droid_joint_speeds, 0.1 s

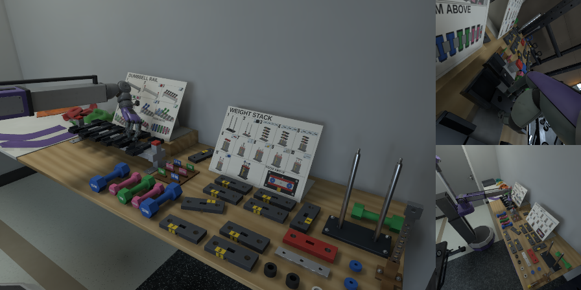R joints 11 86 279 -38 -101 83, 728 -241 112, -29 5 -96, -21 -98 1, 29, tips 14 24 122, 24 67 123, 6 69 123, -8 29 64, -17 31 56. Torso joints 621. Base. Camera -178 -1142 630, 81 41 -41, 46 -89 2

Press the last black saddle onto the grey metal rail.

[-0.01, -0.02, 0.001, 0.00, 0.00, 0.02, 0.85, 0.000, 0.000, 0.000, 0.000, 0.000, 0.000, 0.000, 0.000, 0.000, 0.000, 0.000, 0.000, 0.000, 0.000, 0.000, 0.000, 0.000, 0.000, 0.00]
